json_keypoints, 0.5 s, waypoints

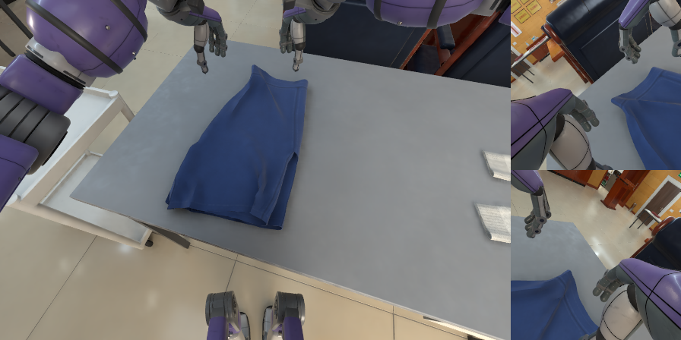R 680 -90 893, 0 0 -100, 97 26 0, 61, tips 15 9 124, 21 85 125, 4 84 125, -13 85 122. L 669 104 892, 0 0 -100, -90 43 0, 60, tips 15 -9 124, 21 -84 125, 4 -84 125, -13 -85 122. Base. Head 0 60. Camera 178 -1 1191, 50 0 -87, 0 -100 0
{"right": {"points": [679.5, -89.7, 1012.5, 641.0, -100.2, 892.4, 718.8, -79.4, 892.7], "thumb": [15.2, 8.9, 124.3], "index": [21.1, 84.8, 124.8], "middle": [4.2, 84.1, 125.5], "ring": [-12.8, 84.8, 121.6]}, "left": {"points": [669.0, 103.7, 1012.3, 632.3, 120.7, 892.4, 704.8, 86.3, 892.2], "thumb": [15.0, -9.1, 124.0], "index": [21.0, -84.3, 125.3], "middle": [3.9, -84.4, 125.3], "ring": [-12.7, -84.8, 121.7]}, "base": [0.0, 0.0, 0.000], "head": [-0.001, 1.049]}

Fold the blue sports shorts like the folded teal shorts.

{"right": {"points": [679.9, -88.0, 1011.1, 641.0, -99.2, 891.2, 718.5, -78.3, 891.0], "thumb": [15.4, 8.4, 124.2], "index": [21.3, 85.4, 125.2]}, "left": {"points": [669.3, 105.3, 1011.5, 633.3, 122.3, 891.5, 705.6, 87.7, 891.6], "thumb": [15.0, -9.2, 124.0], "index": [21.0, -84.2, 125.3], "middle": [3.9, -84.3, 125.3], "ring": [-12.3, -84.4, 121.8]}, "base": [40.0, 72.1, -0.165], "head": [-0.001, 1.047]}
